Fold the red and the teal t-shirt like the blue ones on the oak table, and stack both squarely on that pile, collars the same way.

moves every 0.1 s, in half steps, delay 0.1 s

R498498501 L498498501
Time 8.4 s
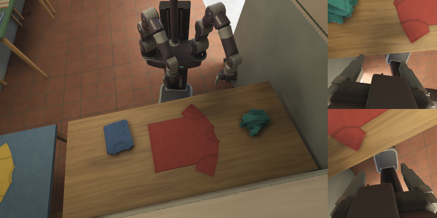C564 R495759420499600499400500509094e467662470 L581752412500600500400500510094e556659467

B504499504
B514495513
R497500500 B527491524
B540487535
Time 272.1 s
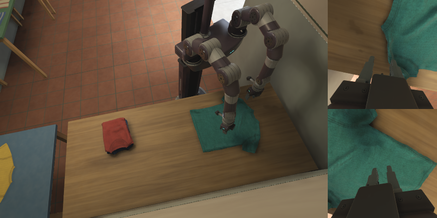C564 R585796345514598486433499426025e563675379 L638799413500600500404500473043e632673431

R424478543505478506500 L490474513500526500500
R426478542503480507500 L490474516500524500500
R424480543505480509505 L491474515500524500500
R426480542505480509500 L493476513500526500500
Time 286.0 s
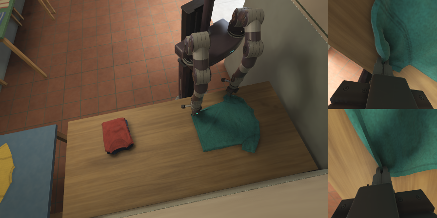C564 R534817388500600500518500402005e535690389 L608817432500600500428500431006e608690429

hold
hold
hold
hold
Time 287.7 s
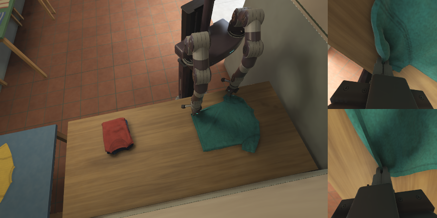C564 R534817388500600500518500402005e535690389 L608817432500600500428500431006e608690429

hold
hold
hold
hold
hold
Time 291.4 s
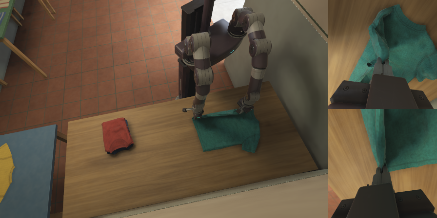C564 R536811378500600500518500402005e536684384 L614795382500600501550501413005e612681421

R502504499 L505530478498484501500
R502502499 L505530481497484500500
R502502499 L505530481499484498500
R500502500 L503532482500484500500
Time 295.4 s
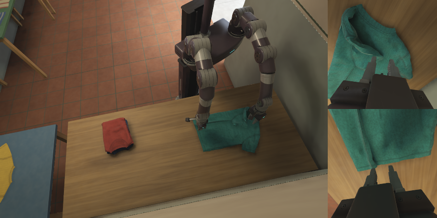C564 R539799355500600500518500402033e537674374 L632799366501599488548489413032e623690420

R498478491 L506480521503530498503
R499478493 L506480521503530498500
R501478492 L506478521503532498500
R501478492 L506478521503532498500
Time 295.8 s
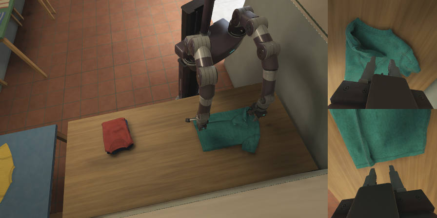C564 R539795353500600500518500402036e537671374 L633795369500599489528489405036e624683421

R499478493 L506480521503532498500
R499476493 L505478519503532498500
R501478492500500500503 L505478519503532498500
R500478490 L506480521505532496503
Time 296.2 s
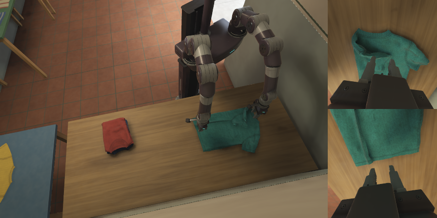C564 R539790350500600500518500402036e537667375 L635790374500600491500491400035e625678422

R500476490 L508480519505530496500
R499478493 L508478519503530498500
R499478493 L506478521503532498500
R499480493 L505480519503530498500
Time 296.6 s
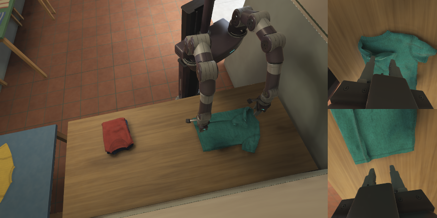C564 R539785348500600500518500402039e536664376 L636785377501600494476494403038e626673423

R499486496 L503488513502518499500
hold
hold
hold
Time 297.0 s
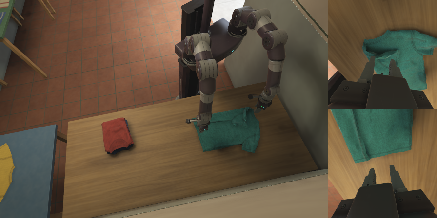C564 R538783347500600500518500402039e536662376 L637783380501600495462496408038e626670424

B502499496
B509497484
B518494469
B527491454
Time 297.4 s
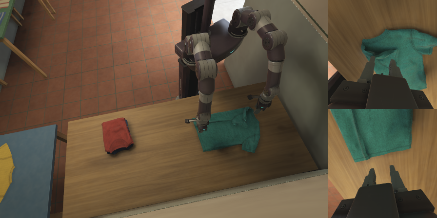C564 R536782346500600500516500401039e534662375 L635782377501600495460495408038e625670421

B533489442
B537487435
B538487433
B536487435
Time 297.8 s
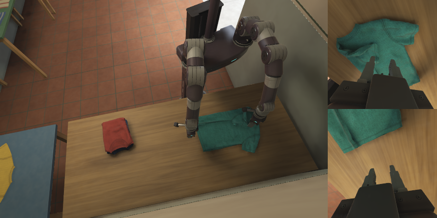C564 R520783338500600500502500400039e520662366 L622783355500600495448496415038e617670397

B532489443
B526491454
B518494468
B509497484
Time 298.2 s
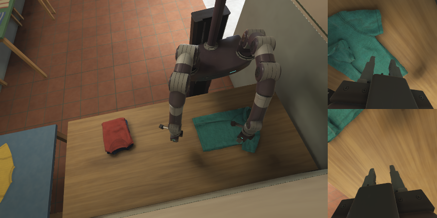C564 R495783332500600500482500402039e503662361 L598783327499600495431496427038e604670373

hold
hold
hold
hold
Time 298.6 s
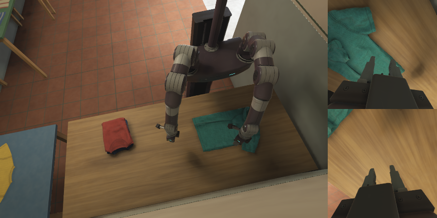C564 R491783332500600500479500402039e500662360 L595783325499600495429496429038e602669370

hold
hold
hold
hold
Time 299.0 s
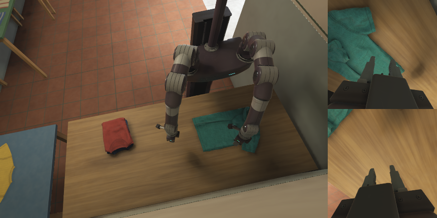C564 R491783332500600500479500402039e500662360 L595783324499600495429496429038e602670370

hold
R511500501500498500500 L513510536500488500500
R522504498500496500500 L524520568503478500497
R527504499500494500500 L528522580503474500500
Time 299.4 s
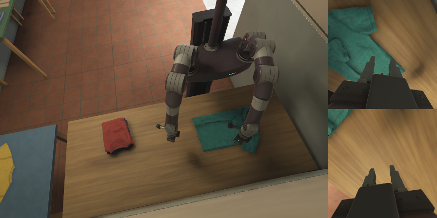C564 R492783332500600500480500402039e501662360 L596784327499600495432496427038e603669370

R528502500500494500500 L531524583503474500500
R527502499500496500500 L528524583503474500500
R527502499498496501500 L527524581503474500500
R526504497498494501500 L528524580502474499500
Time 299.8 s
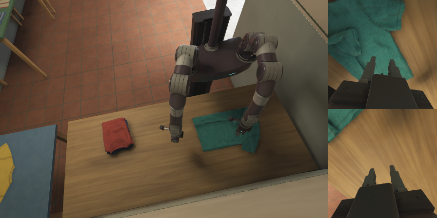C564 R498784331500600501483500401039e505663358 L602789345499600497448497415035e605666373

R527504499500494500497 L529524582503474500496
R527504499 L527524581503474500500
R527504499499496498500 L528524580503474500500
R526504500499494498500 L528524580503474500500
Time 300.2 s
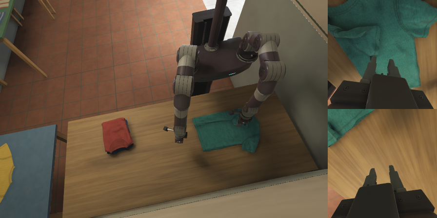C564 R504786330499600500487500401036e509664357 L608795362500600498466498406031e609668374

R526502500500494500500 L526526577503476500500
R520502499500496500500 L520528553500486500500
R517502499500496500500 L515530529
R516504500 L512532516
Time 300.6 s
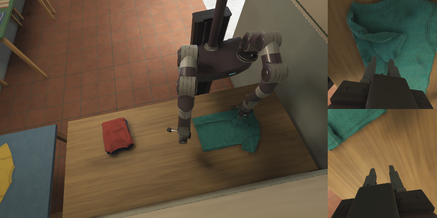C564 R509787329500600500491500400036e513665357 L614801377500600500482499402031e614673375

R516504500500498500500 L512532516502500499500
R516502500500496500500 L511532514
R516502500 L511532514
R516502500499498498500 L512532516
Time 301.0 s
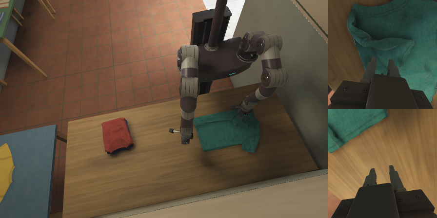C564 R512788328499600500494500400036e515666356 L616808381500600500482500402031e617681374

R516502500499496498500 L514530514
R514504499500496500500 L520518509
R513504500 L526504500
R513502500500498500500 L529498497
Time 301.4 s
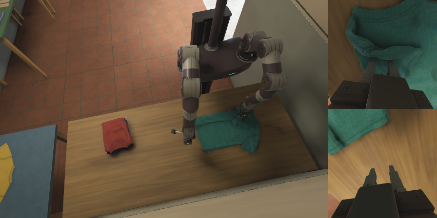C564 R516789328500600500496500400036e517667355 L620814383500600500482500402031e621687374

R513502500 L529498497
R514502502500498500500 L530498496500500500497
R514504502500496500500 L530498496
R513504500 L529498497
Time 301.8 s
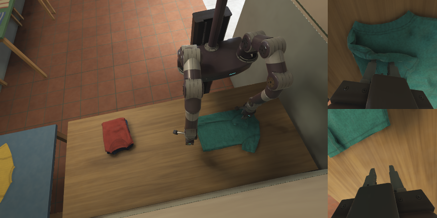C564 R519790328500600500497500400036e520668355 L626815382500600500482500402029e628687375

R513502500500498500500 L529498497
R513502500499498498500 L529498497
R513502500499498498500 L529498497
R513504500500496500500 L529500497
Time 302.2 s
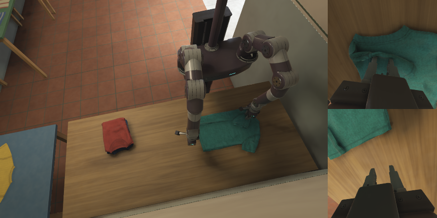C564 R521791327500600500500500400036e521670355 L633814381500600500482500402028e635687376

R513504500 L529500497
R513504500500498500500 L529498497
R513502500500498500500 L526496497
R513502500500498500500 L519486495
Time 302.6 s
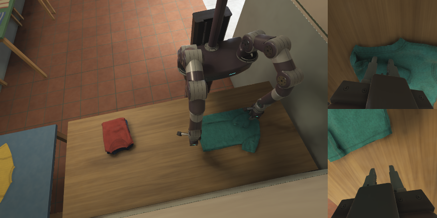C564 R524792327500600500502500400036e524671354 L639815380500600500482500402028e640687378

R512504498497496500500 L511476491
R512504498 L510472490
R511504501500498500500 L508472488
R513504500500498500500 L508472488
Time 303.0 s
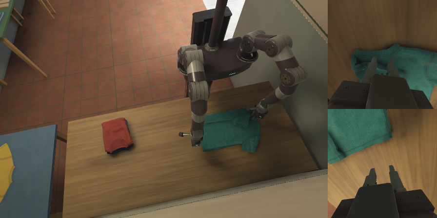C564 R527793326500600499504499400036e526672354 L642811378500600500482500402028e642683379

R513504500500498500500 L508474491
R507502502500498500500 L505482496
L500494500
hold
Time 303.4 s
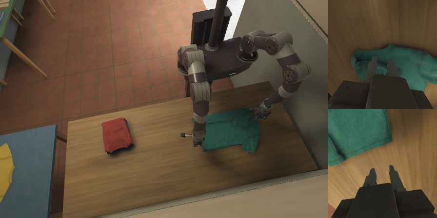C564 R530794326500600500505500400036e528673354 L644806375500600500482500402028e643678379

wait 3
L498498501
R498498501
hold
L498498501
hold
hold
